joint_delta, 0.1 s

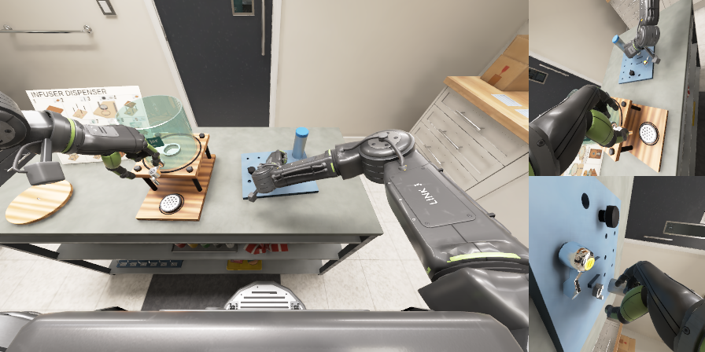R joints 82 8 -119 87 23 -87 56, 567 -88 64, 36 -73 -58, 90 44 0, 27, tips 15 18 124, 15 75 126, 6 44 74, -10 40 66, -21 39 59. L joints -29 93 45 130 95 -64 -5, 378 295 276, 12 13 -98, -70 72 1, 26, tips 15 -19 124, 15 -75 126, 7 -43 74, -10 -40 66, -22 -39 60. Torso joints 457. Base. Head 0 52. Camera 98 3 599, 62 0 -78, 0 -100 0

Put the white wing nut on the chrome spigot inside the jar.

R477505512489478505496499t500500500i500500500m500500500r500500500l500500500 L498501499500499502500501t500500500i500500500m500500500r500500500l500500499 T501 B500500500 E500500
